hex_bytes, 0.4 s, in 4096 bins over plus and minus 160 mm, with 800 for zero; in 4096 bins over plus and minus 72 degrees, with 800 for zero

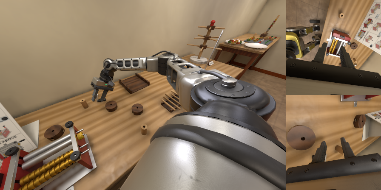R -259 386 392, -45 81 -39, -58 -59 -56, 40. L -384 57 -59, 0 100 0, -67 0 74, 37. Base. Head -52 42. Camera 1324, 0 67 74, 100 0 0

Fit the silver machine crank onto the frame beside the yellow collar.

69875679D8F57F850DA30800800800800800800AA5800800800800800
